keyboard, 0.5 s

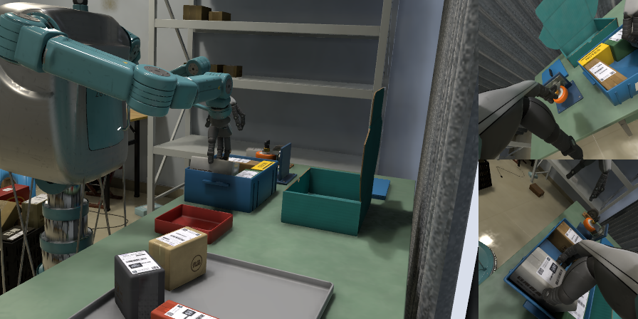R -51 308 1295, -10 96 -25, 35 27 90, 52, tips 15 14 124, 21 81 125, 4 81 125. L -40 258 1609, 0 100 0, -98 0 20, 96, tips 15 12 123, 21 -106 124, 4 -106 125. Base. Camera 1229, 1 23 97, 100 -5 0

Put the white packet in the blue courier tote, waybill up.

R> a1 f30 s1 j1 x14 thumb -1 -10 2 index 0 6 1 middle 0 3 1
